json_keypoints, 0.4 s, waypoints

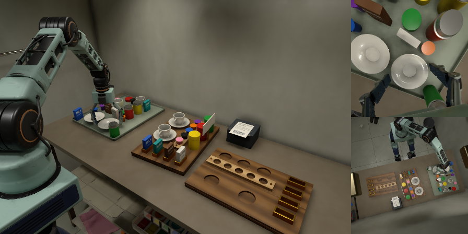R 535 346 811, 0 0 -100, 63 -78 0, 120. Base. Camera -110 -559 1424, 71 52 -49, 58 -81 -1
{"arm": {"points": [535.7, 345.8, 931.0, 491.3, 400.1, 811.1, 579.4, 290.9, 811.0]}, "base": [0.0, 0.0, 0.000]}

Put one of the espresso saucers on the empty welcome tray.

{"arm": {"points": [535.4, 345.2, 930.5, 496.0, 394.6, 810.5, 574.9, 296.0, 810.4]}, "base": [-0.2, -0.2, -0.001]}
